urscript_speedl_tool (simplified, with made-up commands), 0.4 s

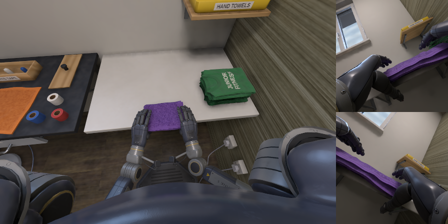R 61 555 283, -22 49 85, -6 -87 49, 96, tips 15 -12 123, 21 105 124, 4 106 125, -13 107 122, -28 103 103. L -91 554 264, 23 47 85, 1 87 -49, 96, tips 15 12 123, 21 -106 124, 4 -106 125, -12 -106 121, -28 -104 102. Base. Head -6 60. Camera 1355, 0 87 50, 100 0 0

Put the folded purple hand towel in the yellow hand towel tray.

right: speedl(in_tool([0.003, -0.012, -0.032, -0.31, -0.01, -0.03]), a=5)
right: rq_move(0)
right: set_thumb([0.000, 0.000, 0.000])
right: set_index([0.000, 0.000, 0.000])
right: set_middle([0.000, 0.000, 0.000])
right: set_ring([0.000, 0.000, 0.000])
right: set_little([0.000, 0.000, 0.000])
left: speedl(in_tool([0.009, 0.013, -0.030, 0.31, -0.01, 0.06]), a=5)
left: rq_move(0)
left: set_thumb([0.000, 0.000, 0.000])
left: set_index([0.000, 0.000, 0.000])
left: set_middle([0.000, 0.000, 0.000])
left: set_ring([0.000, 0.000, 0.000])
left: set_little([0.000, 0.000, 0.000])
set_base([0.000, 0.000, 0.000])
set_head([0.00, 0.00])
